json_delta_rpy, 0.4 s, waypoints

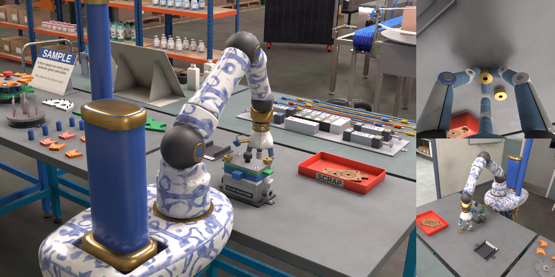R 561 89 16, 0 0 -100, 87 50 0, 20, tips 0 -19 146, 15 8 147, -15 9 147. Base. Camera -877 -813 784, 73 57 -36, 62 -79 1

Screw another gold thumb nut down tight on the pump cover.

{"arm": {"position": {"x": -5.0, "y": 0.0, "z": 53.8}, "rotation": {"roll": 0.3, "pitch": -0.5, "yaw": 23.1}, "grip": 0.04, "thumb": {"thumb_x": 0.0, "thumb_y": 8.5, "thumb_z": -3.9}, "index": {"index_x": -12.6, "index_y": -7.4, "index_z": -6.3}, "middle": {"middle_x": 11.2, "middle_y": -6.1, "middle_z": -5.9}}, "base": {"forward": -0.1, "left": 0.1, "turn_left": 0.0}}
